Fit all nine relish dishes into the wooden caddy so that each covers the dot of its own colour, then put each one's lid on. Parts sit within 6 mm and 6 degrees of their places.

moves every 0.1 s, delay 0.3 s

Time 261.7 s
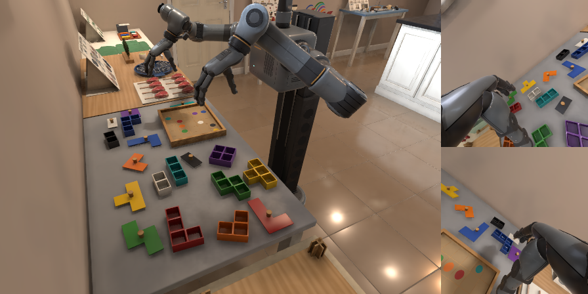C537 R433611528500600500409500458096t517487622i529606624m506607625r482607621e466592623 L496589427500600500591500541096t517513622i529394624m506393625r482393621e592592424

hold
R500498500 L500498500
R500495500e500495500 L500495500e500495500
R500490500e500490500 L500490500e500490500
R501485500e500485500 L501485500e500485500
R501481500e500482500 L501481500e500482500
R500477500e500478500 L500476500e499478500
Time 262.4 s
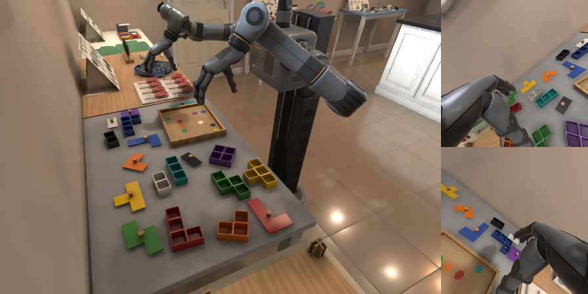C537 R433609528500600500409500458096t517487622i529606624m506607625r482607621e466591623 L495588427500600500591500541096t517513622i529394623m506393625r482393621e592591424

R500473500e500476499 L500473501e498475500
R500474501e500476500 L500475501e499475500
R500476501e500477500 L500476500e500476500
R500478500e500478500 L500477500e500478500
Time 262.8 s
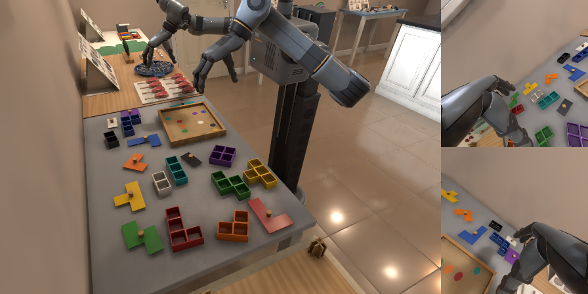C537 R433600528500600500409500458096t517487622i529606624m506607625r482607621e466583622 L496578427500600500591500541096t517513622i529394623m506393625r482393621e592584424

R500478500e500478500 L500478500e500478500
R500479500e500478500 L500479500e501478500
R500480500e500480500 L500480500e500480500
R500481500e500480500 L500481500e500481500
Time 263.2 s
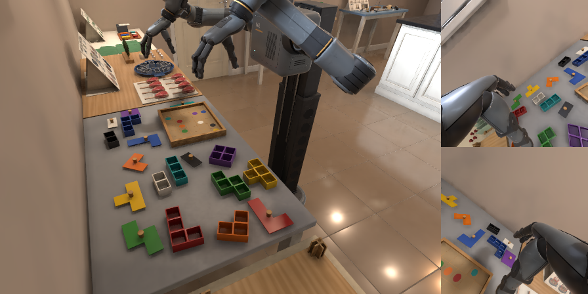C537 R433590528500600500409500458096t517487622i529606624m506607625r482607621e466573622 L496568427500600500591500541096t517513622i529394623m506393625r482393621e591573424

R500481500e500481500 L500481500e500481500
R500481500e500482500 L501481500e500482500
R500480500e500481500 L501480500e500481500
R500480500e500480501 L500480501e500480500
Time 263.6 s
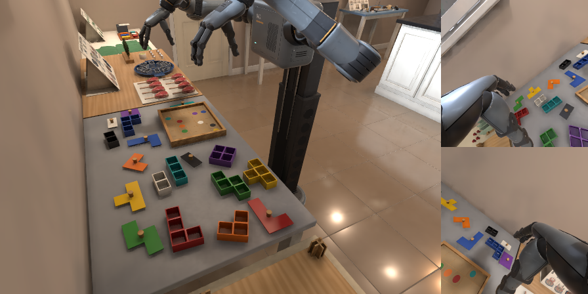C537 R433580528500600500409500458096t517487622i529606624m506607625r482607621e466562622 L495558427500600500591500541096t517513622i529394623m506393625r482393621e591562424

R500482501e500481501 L500482501e501480501
R500481501e500481501 L500481500e500480501
R501479500e500478500 L500478500e500479500
R501479500e500479500 L500479500e500480500
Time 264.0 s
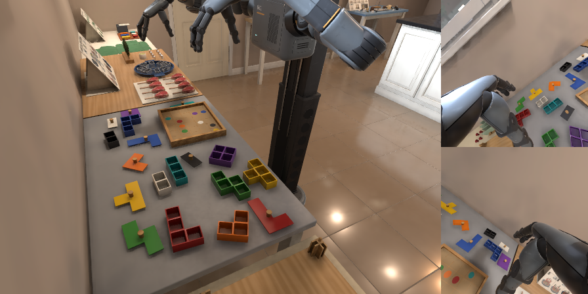C537 R433573528500600500409500458096t517487622i529606624m506607625r482607621e466555622 L496551427500600500591500541096t517513622i529394623m506393625r482393621e591556424

R500479500e500479500 L500479500e500479500
R500479500e500479500 L500479500e500479500
R500479500e500479500 L500479500e500480500
R500480500e500479500 L500480500e501480500
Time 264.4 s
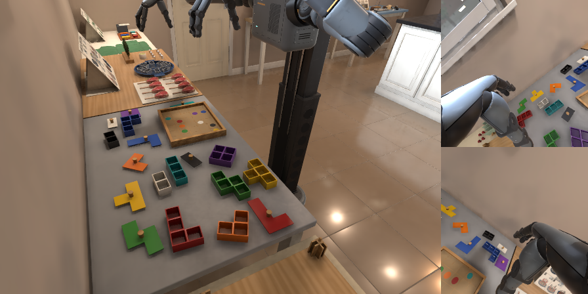C537 R433564528500600500409500458096t517487622i529606624m506607625r482607621e466547622 L496542427500600500591500541096t517513622i529394623m506393625r482393621e591547424

R500483500e500481501 L500483500e502481501
R500488500e501485501 L501488500e502486500
R500493500 L500493500e500493500
L500498500e500499500
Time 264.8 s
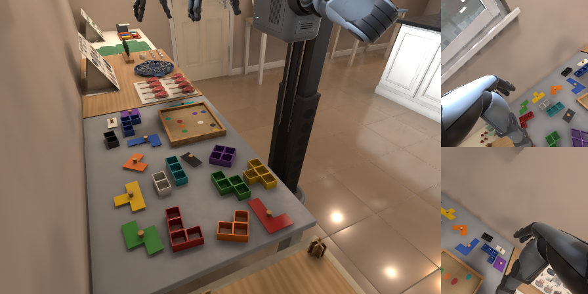C537 R433554528500600500409500458096t517487622i529606624m506607625r482607621e466535622 L496532427500600500591500541096t517513622i529394623m506393625r482393621e592536424

Le500500500
R500499500
hold
hold
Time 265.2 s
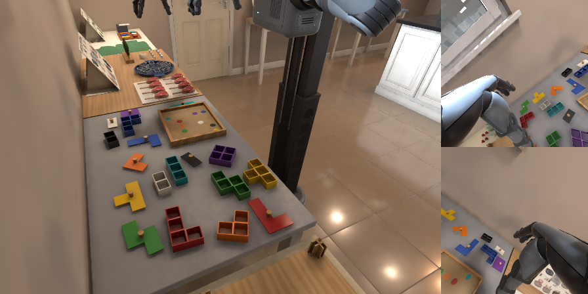C537 R433553528500600500409500458096t517487622i529606623m506607625r482607621e466533623 L496531427500600500591500541096t517513622i529394623m506393625r482393621e592534424

B502500501
B509500507
B521500515
B534501525
R494503495 L494503495 B544501532
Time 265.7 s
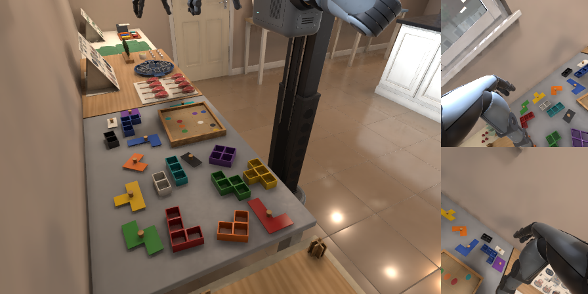C537 R433552528500600500409500458096t517487622i529606623m506607625r482607621e466533623 L496531427500600500591500541096t517513622i529394623m506393625r482393621e592534424

B552502536
R496502495 B557502538
B558502540
B556502539
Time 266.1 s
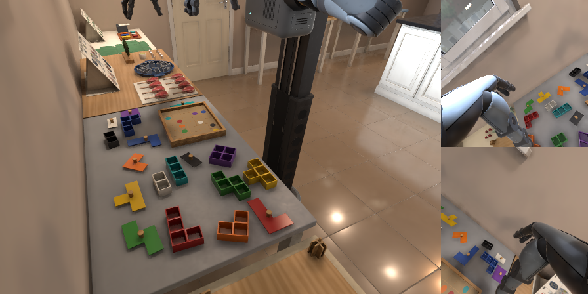C537 R424552513500600499412500452096t517487622i529606623m506607625r482607621e450533609 L493530417500600499588501547096t517513622i529394623m506393625r482393621e589534420

B552502536
B544501530
B534501522
B523501515
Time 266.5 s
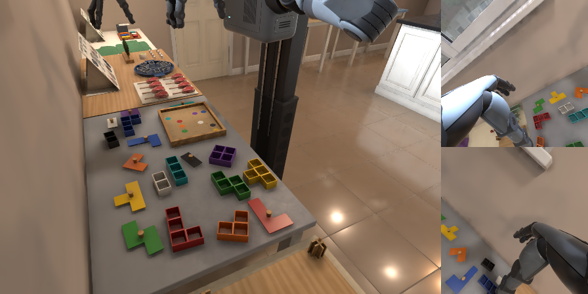C537 R407553482500600500419500442096t517487622i529606623m506607625r482607621e422533582 L487531395500600500582500557096t517513622i529394623m506393625r482393621e583534411

R503498505 L503497505 B511500507
R504497506
hold
hold
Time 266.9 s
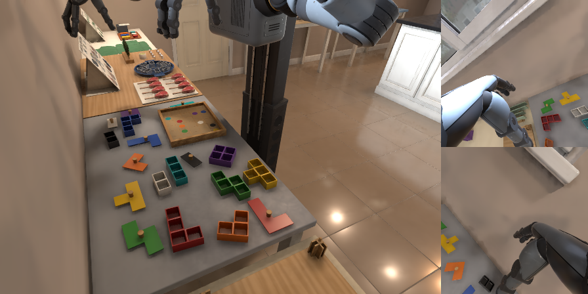C537 R398553462501600500423501436096t517487622i529606623m506607625r482607621e407533563 L485531381500600500577500563096t517513622i529394623m506393625r482393621e580534405

hold
hold
hold
hold
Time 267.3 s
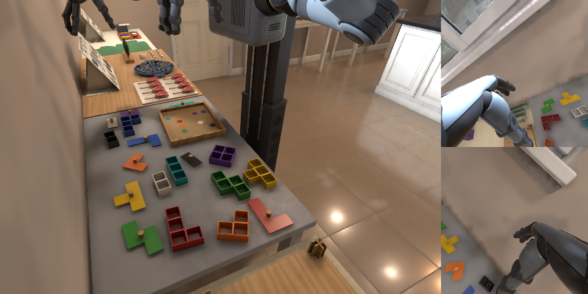C537 R399552464500600500423500436096t517487622i529606623m506607625r482607621e406533563 L486530383500600500577500563096t517513622i529394623m506393625r482393621e579534404

hold
hold
hold
Lr500501500
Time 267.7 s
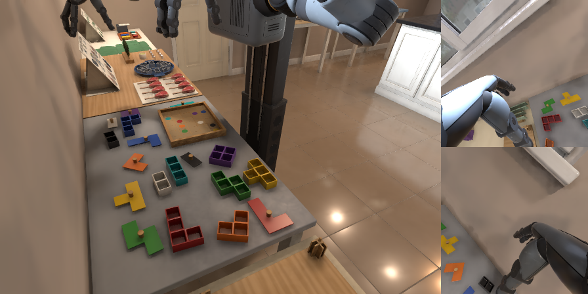C537 R398553463500600500423500436096t517487622i529606623m506607625r482607621e406533563 L485531381500600500577500563096t517513622i529394623m506393625r482393621e579534404

Lr502518501
Lr504547491
Lr505562462
Lr503544447
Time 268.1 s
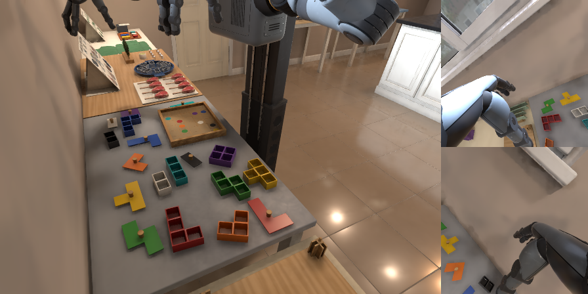C537 R399552463500600500423500436096t517487622i529606623m506607625r482607621e406533563 L486531382500600500577500563096t517513622i529394623m506393625r482393621e579534404

hold
hold
Lr500500495
hold
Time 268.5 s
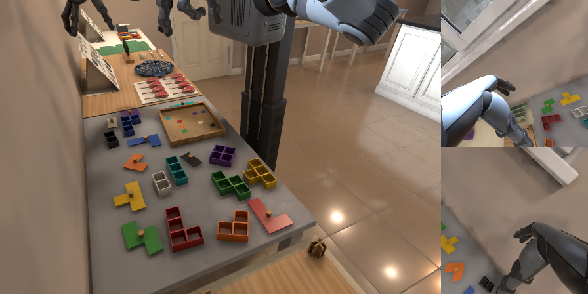C537 R399553463500600500423500436096t517487622i529606623m506607625r482607621e406533563 L486531382500600500577500563096t517513622i529394623m506393625r487458586e579534404

Rr500499500
Rr502482501
Rr504452490
Rr505439462
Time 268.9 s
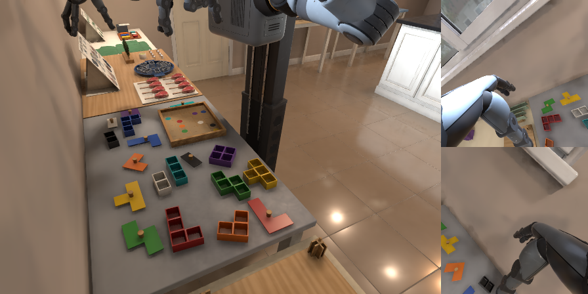C537 R399553463500600500423500436096t517487622i529606623m506607625r482607621e406533563 L486531382500600500577500563096t517513622i529394623m506393625r487460567e579534404

Rr503458451
Rr501483463
Rr500497481
Rr500500492
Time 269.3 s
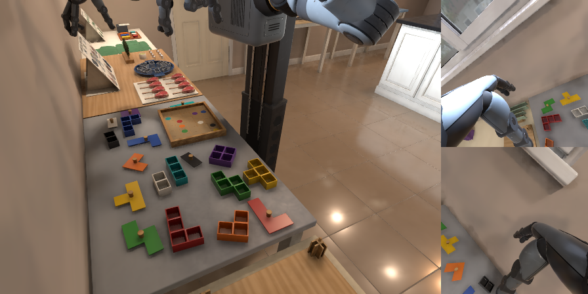C537 R399553463500600500423500436096t517487622i529606623m506607625r486557608e406533563 L486531382500600500577500563096t517513622i529394623m506393625r487460567e579534404

Rr500500496
R502501499500500499500
R505503497498500496500
R511507493496501492500e500503501
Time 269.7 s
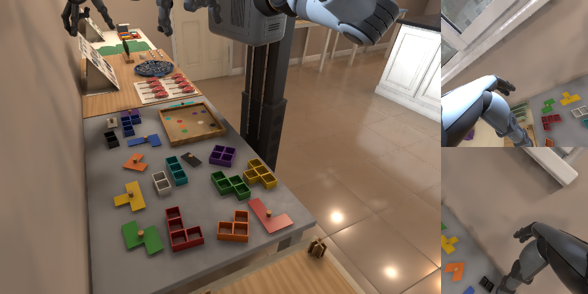C537 R399553463500600500423500436096t517487622i529606623m506607625r487540568e406533563 L486531382500600500577500563096t517513622i529394623m506393625r487460567e579534404

R517510489494501488500e500503500
R524512485493502483500e500506498
R531513482491503478500e501511496
R536513480490505472500e501512497
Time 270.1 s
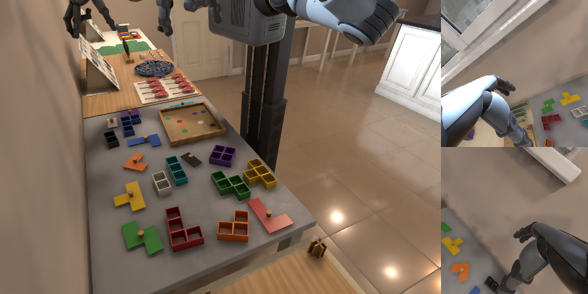C537 R403555461509600496423504436096t517487622i529606623m506607625r487540567e406534563 L486531382500600500577500563096t517513622i529394623m506393625r487460567e579534404

R541511479490508467500e502515495
R543506477490510462500e502515496
R543502476491513456500e503517496
R540496475493517451500e504520496
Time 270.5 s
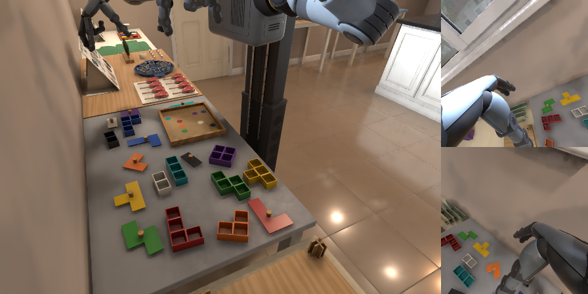C537 R416559454537592484424520438096t517487622i529606623m506607625r487540567e407538562 L486531382500600500577500563096t517513622i529394623m506393625r487460567e579534404

R534490474496520446500e505521495
R525487473500523441500e506522496
R513487472504525437500e507524496
R498491471509527434500e508524496
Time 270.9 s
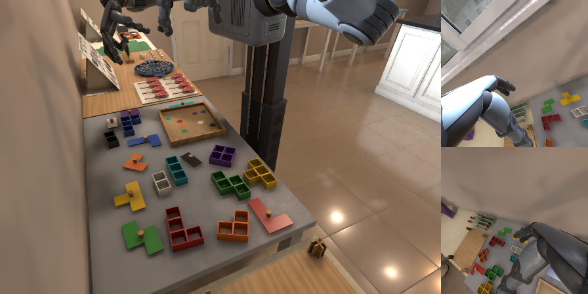C537 R438558441582542460442565450096t517487622i529606623m506607625r487540567e408547559 L486531382500600500577500563096t517513622i529394623m506393625r487460567e579534404

R484499471513528431500e510525497
R472512472517529428500e511526497
R463529474520529426500e512526498
R459547478523529426500e514526498
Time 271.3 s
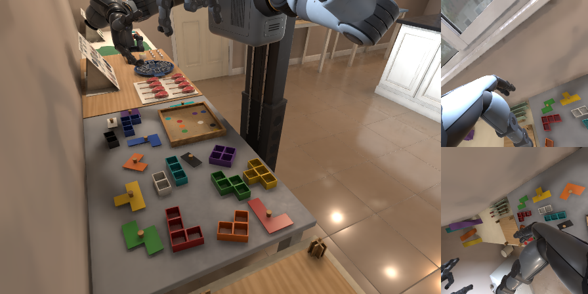C537 R441550428565473429507595470096t517487622i529606623m506607625r487540567e412557557 L486531382500600500577500563096t517513622i529394623m506393625r487460567e579534404

R460566484526529426500e515525498
R466583491527529426500e516525499
R476595499528529428500e516524499
R491593500527529432500e516521493
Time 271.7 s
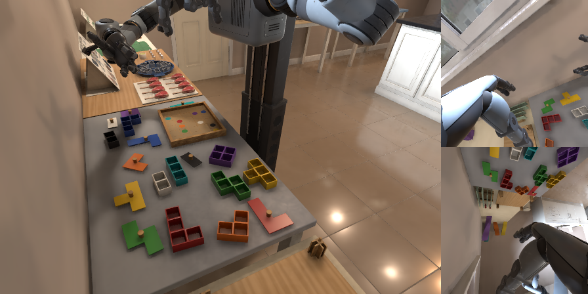C537 R425561417498465406577559476096t517487622i529606623m506607625r487540567e416565555 L486531382500600500577500563096t517513622i529394623m506393625r487460567e579534404

R508584497527528439500e516519485
R526578497528526445500e515516480
R540574502529524449500e515515479
R546561506528520458500e516513481
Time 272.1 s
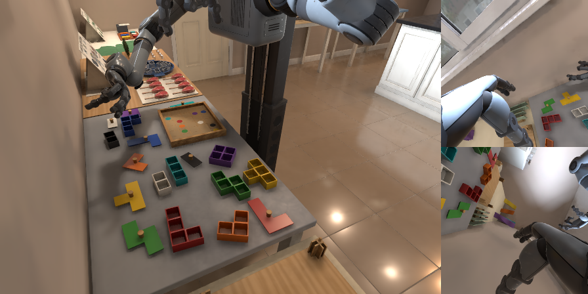C537 R413601415455534418582480447096t517487622i529606623m506607625r487540567e422575554 L486531382500600500577500563096t517513622i529394623m506393625r487460567e579534404

R545539506523510475500e515511484
R540518505518500488500e514509486
R537508505515495493500e513508487
R536504506513493494500e512507488
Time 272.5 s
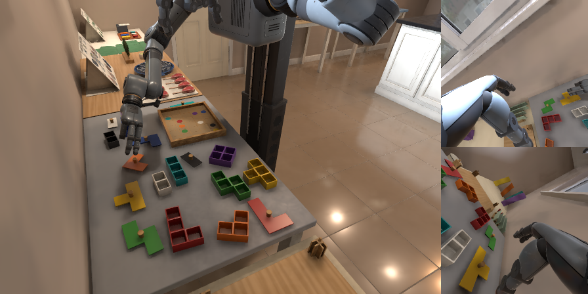C537 R429634417480589458534466412096t517487622i529606623m506607625r487540567e429581545 L486531382500600500577500563096t517513622i529394623m506393625r487460567e579534404

R534503506512493495500e511506490
R530501506510493495500e509505491
R525500506507493495500e507504493
R518499505505494496500e506502495
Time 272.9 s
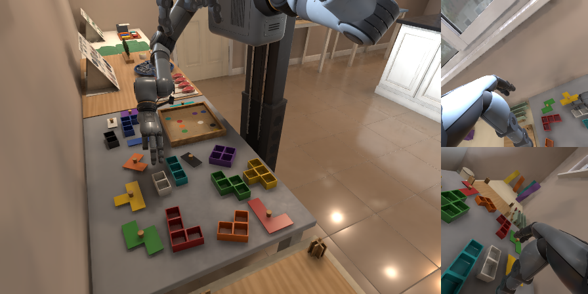C537 R446640420494598480534483407096t517487622i529606623m506607625r487540567e435585540 L486531382500600500577500563096t517513622i529394623m506393625r487460567e579534404

R512498503503496498500e504501496
R507499502502498499500e502501498
hold
hold
